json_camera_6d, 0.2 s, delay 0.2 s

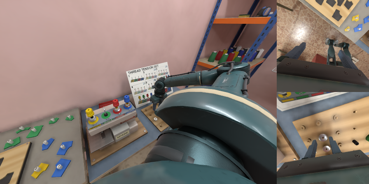R 137 116 679, 0 81 59, 86 -30 42, 41. L -436 276 11, 0 80 60, 63 -47 62, 110. Base. Head -51 37. Camera 1339, 0 -80 -60
{"right": {"position": [0.137, 0.116, 0.679], "rotation": [-0.514, -0.508, 0.691, 0.858, -0.302, 0.416], "gripper": 0.041}, "left": {"position": [-0.436, 0.276, 0.011], "rotation": [-0.777, -0.380, 0.501, 0.629, -0.468, 0.620], "gripper": 0.110}, "base": [0.000, 0.000, 0.000], "head": [-0.890, 0.647]}

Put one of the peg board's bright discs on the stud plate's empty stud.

{"right": {"position": [0.137, 0.123, 0.685], "rotation": [-0.513, -0.510, 0.690, 0.858, -0.303, 0.414], "gripper": 0.041}, "left": {"position": [-0.436, 0.276, 0.010], "rotation": [-0.777, -0.380, 0.502, 0.629, -0.468, 0.620], "gripper": 0.110}, "base": [0.000, 0.000, 0.000], "head": [-0.888, 0.647]}
